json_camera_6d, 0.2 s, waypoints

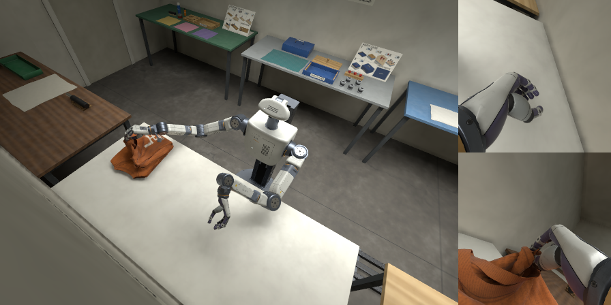R -647 -84 1319, -82 54 21, -47 -40 -79, 0, tips 5 39 123, 21 51 126, 9 57 129, -13 47 122, -28 49 110. L -78 351 1010, -69 73 -4, -73 -69 1, 24, tips 15 -27 124, 21 -66 125, 4 -67 125, -12 -67 122, -28 -69 109. Base. Camera 1183, 7 -63 -77
{"right": {"position": [-0.647, -0.084, 1.319], "rotation": [0.342, 0.743, -0.575, -0.466, -0.397, -0.791], "gripper": 0.000, "thumb": [0.005, 0.039, 0.123], "index": [0.021, 0.051, 0.126], "middle": [0.009, 0.057, 0.129], "ring": [-0.013, 0.047, 0.122], "little": [-0.028, 0.049, 0.110]}, "left": {"position": [-0.078, 0.351, 1.010], "rotation": [0.018, -0.037, -0.999, -0.727, -0.686, 0.012], "gripper": 0.024, "thumb": [0.015, -0.027, 0.124], "index": [0.021, -0.066, 0.125], "middle": [0.004, -0.067, 0.125], "ring": [-0.012, -0.067, 0.122], "little": [-0.028, -0.069, 0.109]}, "base": [0.000, 0.000, 0.000]}

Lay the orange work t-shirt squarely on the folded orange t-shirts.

{"right": {"position": [-0.649, -0.111, 1.341], "rotation": [0.310, 0.751, -0.584, -0.472, -0.411, -0.780], "gripper": 0.000, "thumb": [0.020, 0.077, 0.103], "index": [0.019, 0.030, 0.115], "middle": [0.005, 0.038, 0.118], "ring": [-0.013, 0.047, 0.122], "little": [-0.027, 0.049, 0.110]}, "left": {"position": [-0.078, 0.351, 1.010], "rotation": [0.018, -0.037, -0.999, -0.728, -0.685, 0.012], "gripper": 0.024, "thumb": [0.015, -0.027, 0.124], "index": [0.021, -0.066, 0.125], "middle": [0.004, -0.067, 0.125], "ring": [-0.012, -0.068, 0.122], "little": [-0.028, -0.069, 0.109]}, "base": [0.000, 0.000, 0.030]}
